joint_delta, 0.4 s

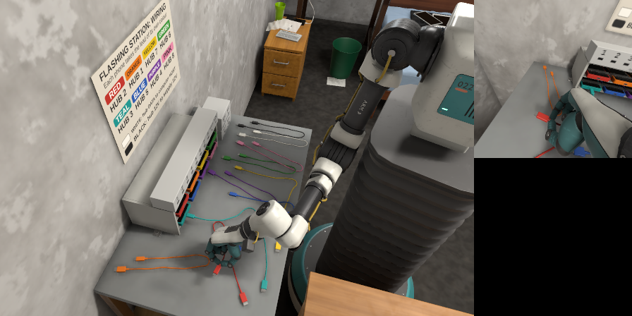R joints 10 7 81 -30 -66 99, 509 -375 856, 43 5 -90, 10 -99 0, 0, tips 18 35 107, 19 49 108, 6 45 62, -10 43 55, -22 42 51. Torso joints 437. Base. Camera 820 -127 1768, -55 -34 -76, -52 85 0

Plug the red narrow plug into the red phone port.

R537499468448375651500t501513493i502488491m500500500r500499500l500500501 B500500500
